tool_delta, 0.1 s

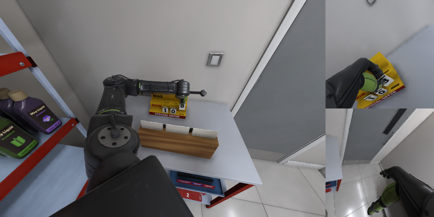R 446 80 -66, 0 100 0, 84 0 55, 96, tips 15 -12 123, 21 106 124, 4 106 125, -13 107 122, -28 104 102. L 129 445 560, 2 99 13, -19 13 -97, 0, tips 16 -39 124, 24 -54 125, 6 -52 125, -10 -42 56, -22 -42 51. Base. Head 57 41. Camera 580, 0 66 75, 100 0 0

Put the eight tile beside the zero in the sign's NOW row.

R500499500500500500500 L499502515500500499501t500491497i499504499m500505498r500500501l501501501 B500500500 E500500
